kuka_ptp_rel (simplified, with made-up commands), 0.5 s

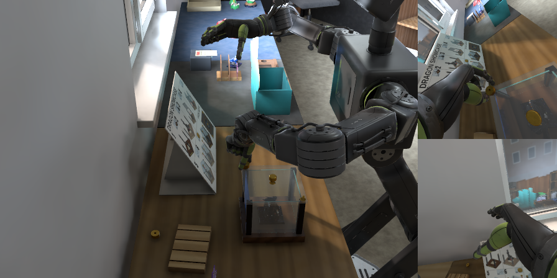R joints 95 59 -68 139 -140 67 -56, 455 -93 1277, 50 72 -47, 86 -36 35, 96, tips 15 -12 123, 21 106 124, 4 106 125, -13 107 122, -28 104 102. L joints 103 46 -114 117 103 -37 -19, 390 76 976, 0 0 -100, -15 99 0, 4, tips -1 -34 124, 31 -62 125, 7 -45 69, -9 -41 62, -21 -41 56. Torso joints 459. Camera 480 1144 1754, 1 -84 -54, -100 0 -2

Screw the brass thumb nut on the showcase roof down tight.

L: PTP_REL {A1 0.02, A2 0.00, A3 -0.01, A4 0.04, A5 -0.04, A6 0.01, A7 0.06}
L: GRIP(12.4)
L: SET_thumb({thumb_x 16.7, thumb_y 2.4, thumb_z -1.3})
L: SET_index({index_x -15.7, index_y -1.9, index_z -1.4})
